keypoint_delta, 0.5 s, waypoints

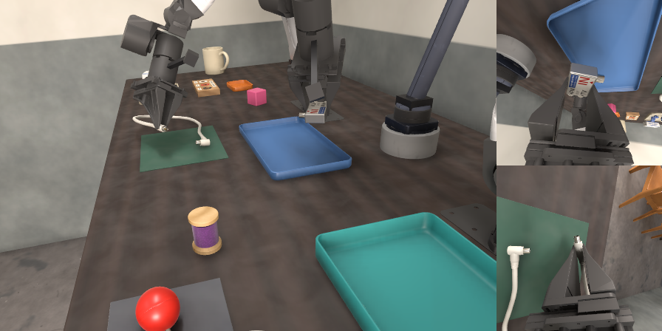R -185 230 677, -22 78 -58, -67 -56 -49, 12. L 112 202 629, 17 89 41, -95 4 32, 34. Camera 1037, -3 44 90, 100 6 0

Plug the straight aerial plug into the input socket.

R531502524465465468491467476 L393520505527475535501485526
